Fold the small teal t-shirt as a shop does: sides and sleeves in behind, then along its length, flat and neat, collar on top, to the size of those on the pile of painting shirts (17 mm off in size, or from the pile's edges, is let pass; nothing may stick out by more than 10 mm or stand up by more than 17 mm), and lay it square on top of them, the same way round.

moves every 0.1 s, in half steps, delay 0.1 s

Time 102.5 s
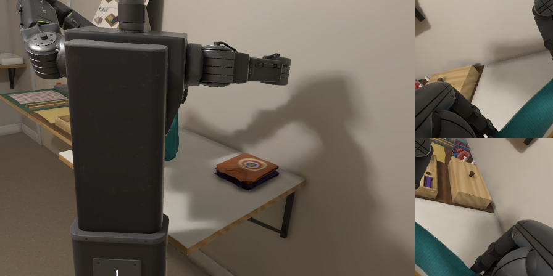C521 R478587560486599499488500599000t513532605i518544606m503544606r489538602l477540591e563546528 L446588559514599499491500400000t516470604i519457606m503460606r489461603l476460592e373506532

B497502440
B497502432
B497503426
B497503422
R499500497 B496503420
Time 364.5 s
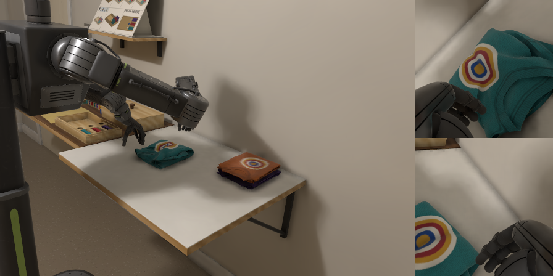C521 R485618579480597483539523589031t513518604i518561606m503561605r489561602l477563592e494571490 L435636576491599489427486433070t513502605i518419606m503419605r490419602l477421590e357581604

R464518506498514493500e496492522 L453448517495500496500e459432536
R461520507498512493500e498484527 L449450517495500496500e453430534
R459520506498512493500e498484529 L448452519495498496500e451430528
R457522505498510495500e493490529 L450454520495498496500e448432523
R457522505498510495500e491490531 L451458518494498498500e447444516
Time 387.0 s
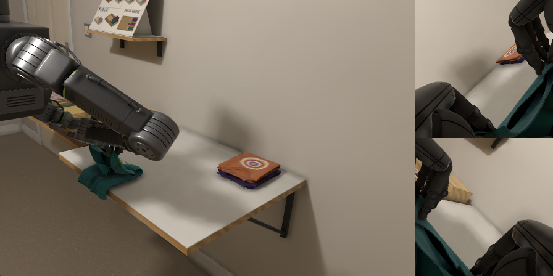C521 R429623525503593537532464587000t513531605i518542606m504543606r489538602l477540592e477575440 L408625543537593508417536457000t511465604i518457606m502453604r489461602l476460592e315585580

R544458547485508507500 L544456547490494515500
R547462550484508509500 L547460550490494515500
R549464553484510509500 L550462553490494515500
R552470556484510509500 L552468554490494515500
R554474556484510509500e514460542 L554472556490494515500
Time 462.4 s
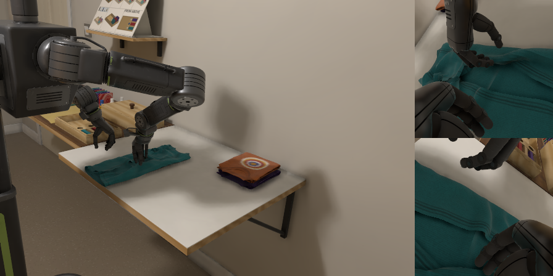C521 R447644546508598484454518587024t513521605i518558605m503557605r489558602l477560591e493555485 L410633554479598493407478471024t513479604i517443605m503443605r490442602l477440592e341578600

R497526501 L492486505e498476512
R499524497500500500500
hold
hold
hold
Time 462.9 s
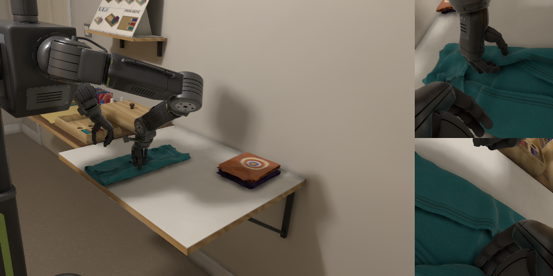C521 R446649547508598485454517587024t513521605i518558605m503557605r489558602l477560591e492559486 L409630555478597493407477473024t513479604i517443605m503443605r490442602l477440592e340574602

Rr500501500
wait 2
Rt500506500i500494500m500494500r500495500l500495500
hold
Rt500506500i500494500m500494500r500495500l500495500
Rt500506500i500494500m500494500r500495500l500495500
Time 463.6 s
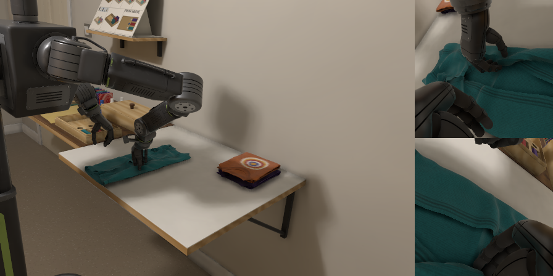C521 R446649547508598485454517587014t513526605i518553606m503552606r489553602l477555592e492559486 L409630555478597493407477473024t513479604i517443605m503443605r490442602l477440592e340573602

Rt500506500i500494500m500494500r500495500l500495500
Rt500506500i500493500m500494500r500495500l500495500
Rt500506499i500493499m500494499r500495500l500495500
Rt500507499i500493498m500494499r500494500l500495500
Rt500508499i500493498m500493499r500494500l500495500
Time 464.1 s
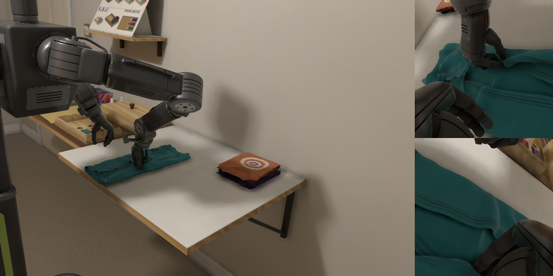C521 R446649547508598485454517587002t512531605i518546606m503545606r489546602l476548592e492559486 L409630555478597493407477473024t513479604i517443605m503443605r490442602l477440592e340574602

Rt500504499r500494500l501495500
Rr500495500l501495500
Rt501509498i499498499m501496498
Rt502525491i498491496m501493496
Rt505539481i498483492m501489494l500499500
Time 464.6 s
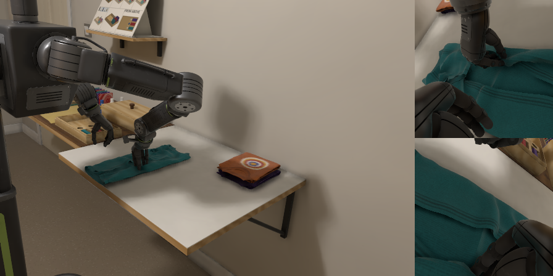C521 R446649547508598485454517587001t512529606i518543606m503542607r489538603l477541592e492559486 L409630555478597493407477473024t513479604i517443605m503443605r490442602l477440592e340574602

Rt507546470i498477487m501485491
hold
Rt506543471
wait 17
R499496497
R499490497
R501482498
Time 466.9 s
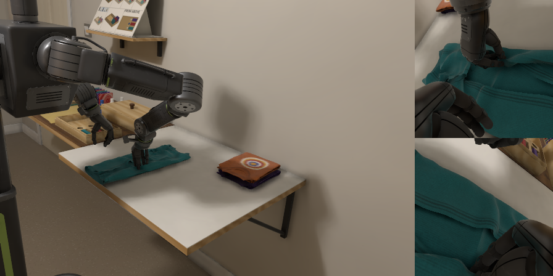C521 R446649547508598485454517587000t513534605i518544606m504543607r489538603l477540592e492559486 L409630555478597493407477473024t513479604i517443605m503443605r490442602l477440592e340574602

R500478500
R497476501
R495478502
R489482507
R486486510
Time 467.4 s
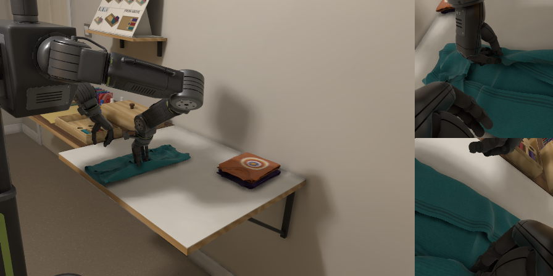C521 R446645547508598485454517587000t513534605i518544606m504543607r489538603l477540592e493557485 L409630555478597493407477473024t513479604i517443605m503443605r490442602l477440592e340574602

R482492514
R481500516e490502526
R482508514
R485512511
R488516508
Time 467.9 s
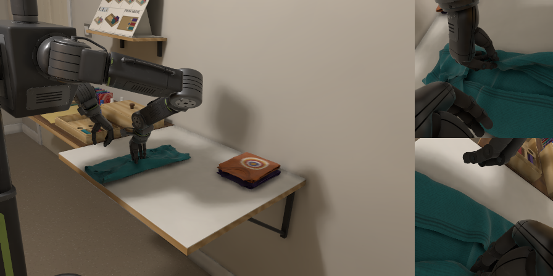C521 R443644550508598485454517587000t513534605i518544606m504543607r489538603l477540592e492557488 L409630555478597493407477473024t513479604i517443605m503443605r490442602l477440592e340574602

R492518505
R493518502
R496518500
hold
hold
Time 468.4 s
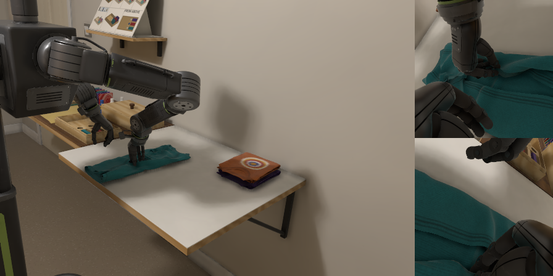C521 R442648551508598485454517587000t513534605i518544606m504543607r489538603l477540592e490560490 L409630555478597493407477473024t513479604i517443605m503443605r490442602l477440592e340574602

R498502499
hold
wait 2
R502492494
R505482491
R512474485
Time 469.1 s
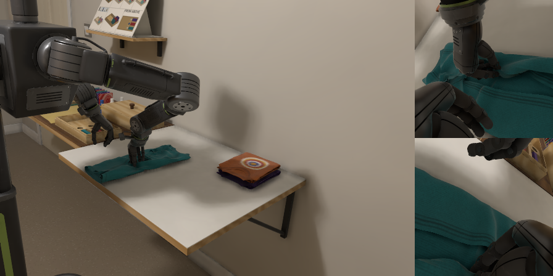C521 R442648551508598485454517587000t513534605i518544606m504543607r489538603l477540592e490560491 L409630555478597493407477473024t513479604i517443605m503443605r490442602l477440592e340574602

R515470482
R521470478
R523472474
R528478472
R530484471
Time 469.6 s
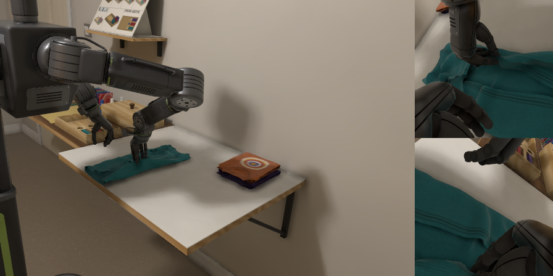C521 R445643548508599485454517587000t514534605i518545606m504543607r489538603l477540592e493556486 L409630555478597493407477473024t513479604i517443605m503443605r490442602l477440592e340574602

R532494467
R532498467
R528502470e509484476
R523504474
R512504485
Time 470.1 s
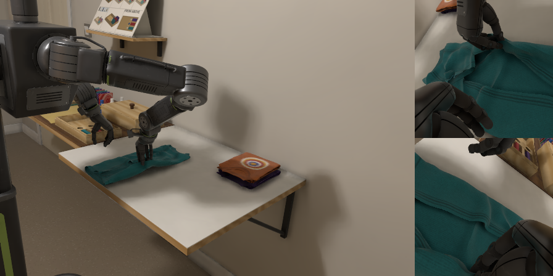C521 R452642542508599485454517587000t514534605i518545606m504543607r489538603l477540592e495553480 L409630555478597493407477473024t513479604i517443605m503443605r490442602l477440592e340574602

R499504497
R488502508
R482504514
R478506518
R478510519
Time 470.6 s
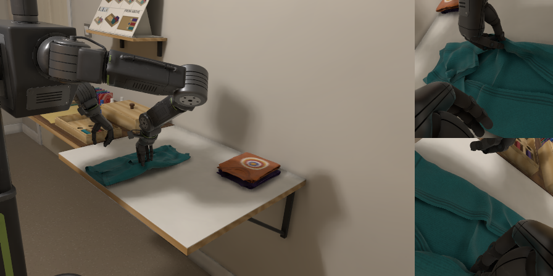C521 R451643542508598485454517587000t514534605i518545606m504543607r489538603l477540592e495553480 L409630555478597493407477473024t513479604i517443605m503443605r490442602l477440592e340574602

R478512518
R478514518
R482518514
R484520513
R486520510
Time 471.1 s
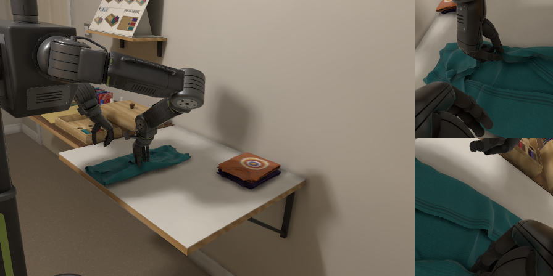C521 R447646546508598484454518587000t514534605i518545606m504543607r489538603l477540592e493556484 L409630555478597493407477473024t513479604i517443605m503443605r490442602l477440592e340574602

R488518508
hold
R495506502
hold
hold
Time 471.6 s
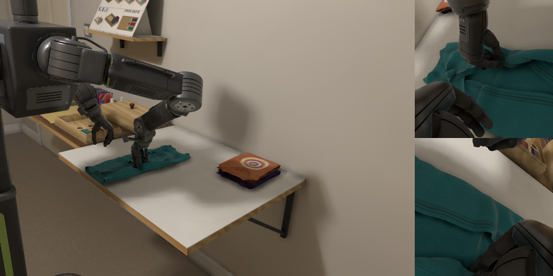C521 R446649548508598485454517587000t514534605i518545606m504543607r489538603l477540592e492559486 L409630555478597493407477473024t513479604i517443605m503443605r490442602l477440592e340574602

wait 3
R501496496504500501500
R502494494507500503500
R503490493511500506500
R503488493514500508500
R505486491518500509500
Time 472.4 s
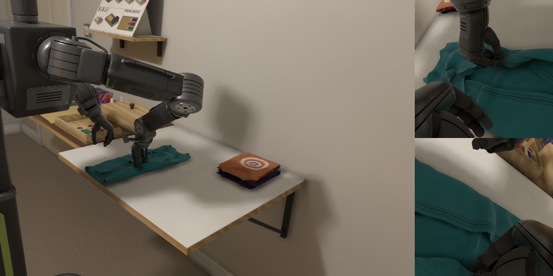C521 R446648547506599488453513587000t514534605i518545606m504543607r489538603l477540592e492559484 L409630555478597493407477473024t513479604i517443605m503443605r490442602l477440592e340574602

R506484489520500510500
R506484489521500512500
R507484488523500513500
R509484488525500514500
R509486486527500514500
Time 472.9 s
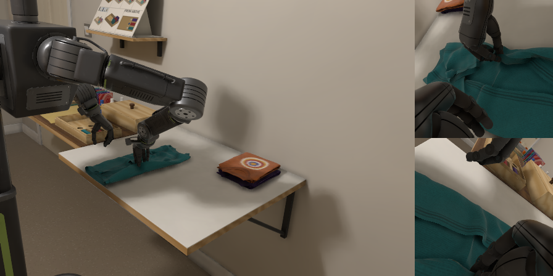C521 R447645546499600502453498588000t514534605i518545606m504543607r489538603l477540592e494561475 L409630555478597493407477473024t513479604i517443605m503443605r490442602l477440592e340574602

R507488488529502515500
R507490488530502516500
R507492488532504516500
R507496488534504517500
R507498488534504517500
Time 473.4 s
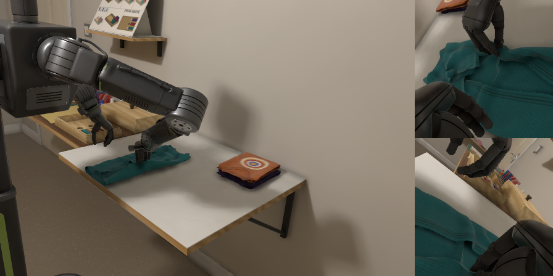C521 R448643545489597521455476586000t514535605i518545606m504543607r489538603l477540592e494565462 L409630555478597493407477473024t513479604i517443605m503443605r490442602l477440592e340574602

R507500488534504517500
R506502489532504516500
R504504489531504514500
R503504493529504513500
R503504493527506512500
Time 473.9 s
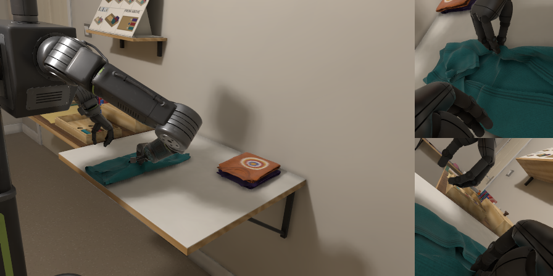C521 R449643544479589542461454580000t514536605i518546606m504543607r489538603l477540592e490573451 L409630555478597493407477473024t513479604i517443605m503443605r490442602l477440592e340574602

R500504494525504512500
R500506496524504511500
R499506497521504508500
R499504497517504506500
hold
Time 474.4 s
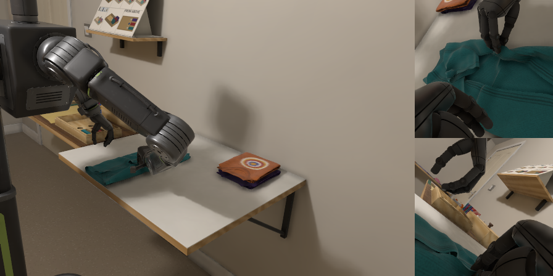C521 R450643543475579556467439572000t514536605i518546606m504543607r489538603l477540592e486579446 L409630555478597493407477473024t513479604i517443605m503443605r490442602l477440592e340574602

Rt506540473
hold
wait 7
R496500500
R494500504
R491500507
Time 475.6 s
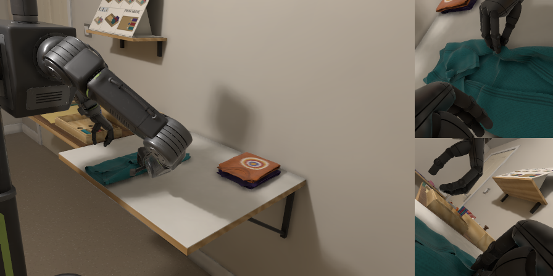C521 R450643543474577559469436570000t514536605i518546606m504543607r489538603l477540592e484581445 L409630555478597493407477473024t513479604i517443605m503443605r490442602l477440592e340574602

R490502509
R488502510498500499500
R488504510
R487504512496500499500
R487506512496500499500
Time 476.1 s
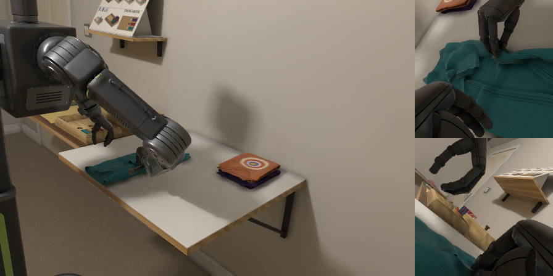C521 R448644545474577558469436571000t514536605i518546606m504543607r489538603l477540592e484582446 L409630555478597493407477473024t513479604i517443605m503443605r490442602l477440592e340574602

R487506512494500498500
R489508511
R489508511494500498500
R492508510495500496500
R493506508
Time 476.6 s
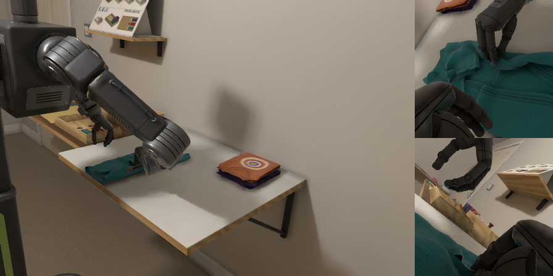C521 R446646547475579556468439572000t514536605i518546606m504543607r489538603l477540592e483584449 L409630555478597493407477473024t513479604i517443605m503443605r490442602l477440592e340574602

R493506506497500497500
hold
R496502500498500499500
R498500499
hold
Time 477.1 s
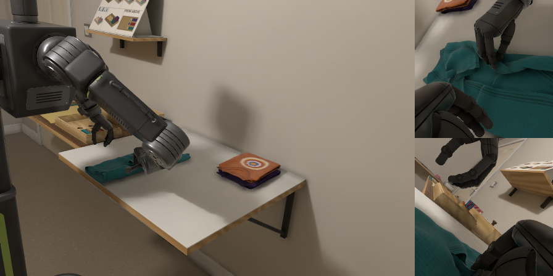C521 R445647549476581554467441574000t514536605i518546606m504543607r489538603l477540592e483585450 L409630555478597493407477473024t513479604i517443605m503443605r490442602l477440592e340574602

hold
Rt505539473m501485491
R501500496498500499500t503529483i498483492m500492494r500505500l499505501
R504500495496500499500t500504496i499501498m500506497r499513500l498513501
R505500493t499486500i499511499m501515499r499521501l499518500
R504500495496500499500t499482501i499512499m501515500r500513500l500514500
R502498494496500499500t499482501i499510499m501511500r501508499l501507499
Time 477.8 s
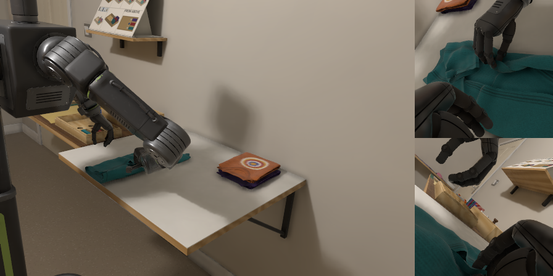C521 R446647548477582552467443575009t513531604i518553605m503552605r488554603l475555593e483584450 L409630555478597493407477473024t513479604i517443605m503443605r490442602l477440592e340574602

R501498496t499492500i500504500m500504500r501503499l501504499
Rt500498500
hold
Ri500499500
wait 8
R501492498496502499500 L499496502
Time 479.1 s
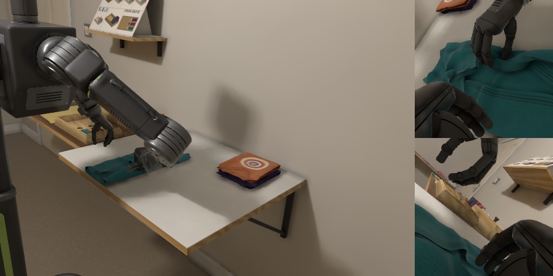C521 R446647548477583551466444576026t513520604i518559605m503559605r489559602l476561591e484583450 L409630555478597493407477473024t513479604i517443605m503443605r490442602l477440592e340574602

R501486496493506495500 L502494507501500498500
R504476495488508493500 L504492512
R505470493483510494500 L505490515
R507464494481514493500 L504490517501500498500
R507462492479516492500 L506488517
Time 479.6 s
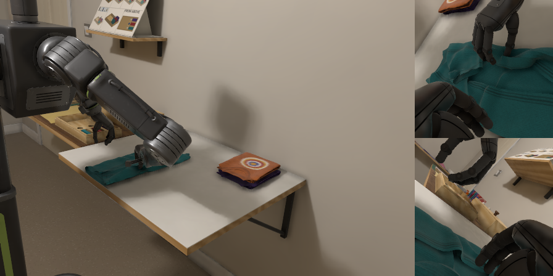C521 R447644547482587546468450581026t513520604i518559605m503559605r489559602l476561591e484582447 L410629557479598494406478473024t513479604i517443605m503443605r490442602l477440592e340573603

R510458491476518491500 L506488519501498498500
R513458488473520492500 L507486522
R518456487471522491500 L507486522501498498500
R520456486471524493500 L509484522501498498500
R522456487469528492500 L509484522501498496500
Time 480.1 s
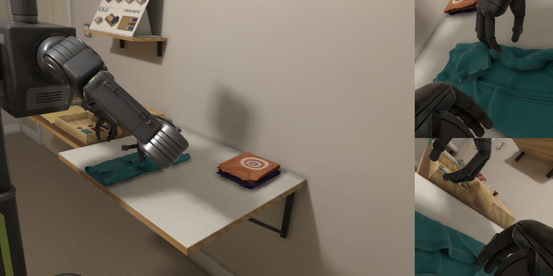C521 R450636545491594532477467591026t513520604i518559605m503559605r489559602l476561591e482582442 L411627561480598494406479472024t513479604i517443605m503443605r490442602l477440592e339570604

R522458487468530494500 L508484524
R520458486468530494500 L508484524
R520458486467530496500 L508484524501498498500
R519460488467530498500 L509484522501498498500
R519462488468530499500 L509486522
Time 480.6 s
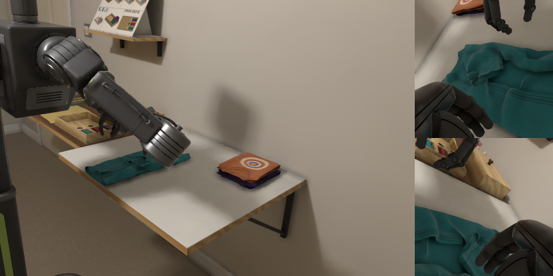C521 R455629542499599512495488599026t513520604i518559605m503559605r489559602l476561591e483581443 L413624566481598494406480471024t513479604i517443605m503443605r490442602l477440592e337568605

R519464490468530499500 L509486521
R516466491471528502500 L507486520501500498500
R514470492473526503500e514490542 L506488519
R511472493475524503500e519482541 L504488517501498496500
R510474495478520502500e519478539 L505490515
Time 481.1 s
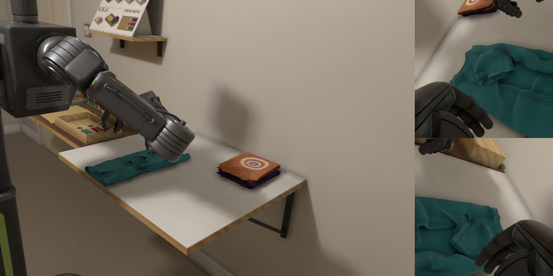C521 R458622539498600493514508599026t513520604i518559605m503559605r489559602l476561591e486580449 L415622570482598494406481470024t513479604i517443605m503443605r490442602l477440592e336565606

R508478497482518502500e518478532 L504490512
R505484498e512484524
hold
R501496498 L500498500
hold
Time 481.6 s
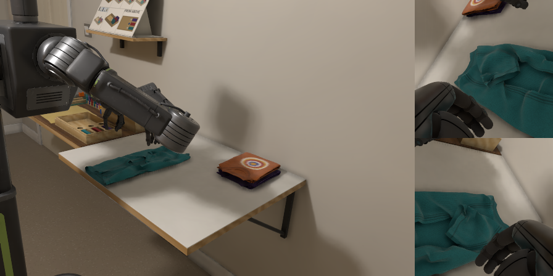C521 R460619539496599484523517596026t513520604i518559605m503559605r489559602l476561591e489577455 L416620572483598494406483469024t513479604i517443605m503443605r490442602l477440592e336564606

hold
R496502494500498500500 L505502498
R493504491500494500500e506488496 L512504496500498500500
R490506488500490500500e507484492 L521506495500496500500
R489508483500488500500e508480490 L526508495
R487510482502486501500e506486485 L532510495500494500500
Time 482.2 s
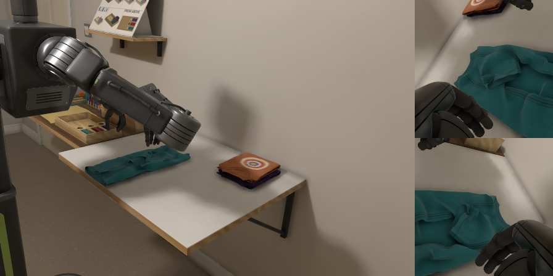C521 R459620538497599483520517596026t513520604i518559605m503559605r489559602l476561591e489575455 L418621572483598494407482468024t513479604i517443605m503443605r490442602l477440592e338565606

R484512479502486501500 L534512494501494498500
R481512478502484501500 L539512493501492498500
R479512475502482501500 L541514492501492498500
R479514475503482499500 L544514491501492498500e550514493
R477514476503480499500 L547516490501490498500e552514492
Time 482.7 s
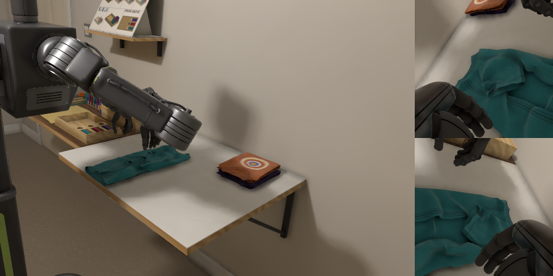C521 R456622534498599484510516598026t513520604i518559605m503559605r489559602l476561591e490574451 L425624571484599494408483464024t513479604i517443605m503443605r490442602l477440592e345568605

R477516476503480499500 L549516489501490498500e558506494
R474516477502480501500 L552518487501488496500e562500494
R472518479502480501500 L552518486503488497500e564502490
R470518482502480501500 L552518486504486495500e561508485
R470518484502480501500 L553518484504486495500e562508483
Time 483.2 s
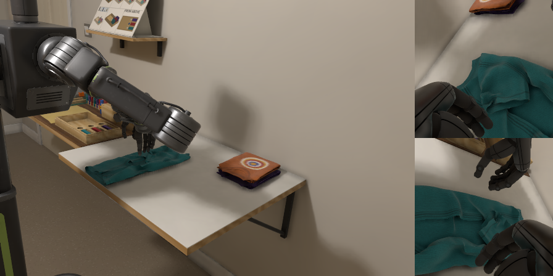C521 R452626530500599486497514599026t513520604i518559605m503559605r489559602l476561591e489574447 L435627569486599493411484457024t513479604i517443605m503443605r490442602l477440592e356570604

R466518487504480501500e490516492 L556520483502484494500e564504483
R465518491504480501500 L556520483502484494500e565504480
R464518493504482501500 L554522482503484493500e563502479
R465518497504482501500 L549524482505484493500e562500476
R465518497503484499500 L543526482505484493500e557504474
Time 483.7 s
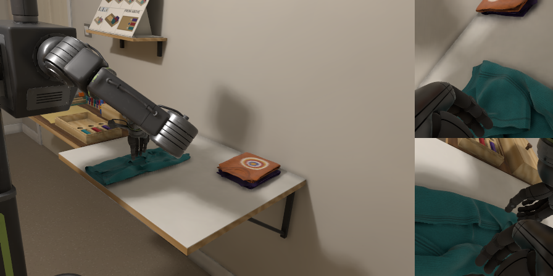C521 R446629528502599488484512598026t513520604i518559605m503559605r489559602l476561591e487576446 L446632566490599494415488448024t513479604i517443605m503443605r490442602l477440592e368571600

R466516500503484499500 L536528484505484493500
R465516502502486501500 L531530486504486495500
R467516503504486501500 L522532487504488495500
R467514503504488501500 L517534489504490495500
R471512502504488501500 L510534491502492494500
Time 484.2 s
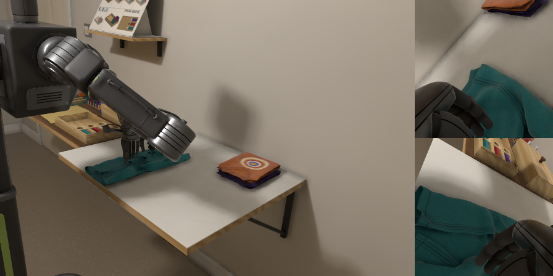C521 R439633528503599490474511596026t513520604i518559605m503559605r489559602l476561591e486579448 L453637563493600495421492440024t513479604i517443605m503443605r490442602l477440592e377573595

R473510503502490501500 L504534495501492496500
R477510504502492501500 L501530496501494496500
R480510503502492501500 L499528497
L498518499501496498500
hold
